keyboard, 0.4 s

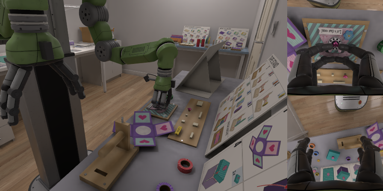R -208 179 345, 0 100 0, 60 0 80, 126, tips 18 -74 147, 18 74 147, -18 74 147, -18 -74 147. L 92 368 692, 0 100 0, 44 0 90, 11, tips 18 14 131, 18 -13 131, -18 -6 130, -18 6 130. Base. Camera 1186, 1 41 91, 100 -3 0

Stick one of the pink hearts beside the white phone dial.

L> f1 thumb 0 5 1 index 0 -7 2 middle 0 -4 2 ring 0 4 2
